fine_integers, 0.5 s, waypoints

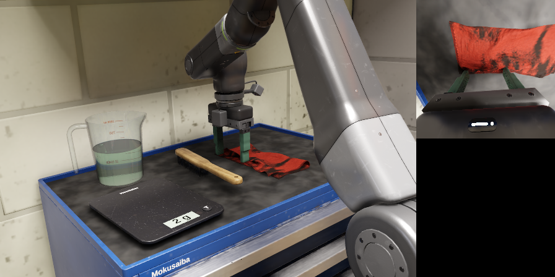R 632 -85 18, 0 0 -100, -97 -23 0, 79. Camera -206 386 343, 86 -42 -28, -45 -89 -6
63218,-8491,1783,-24626,19487,-25,7875

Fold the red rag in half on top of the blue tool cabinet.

62677,-8995,4663,-25608,18230,-1,3975
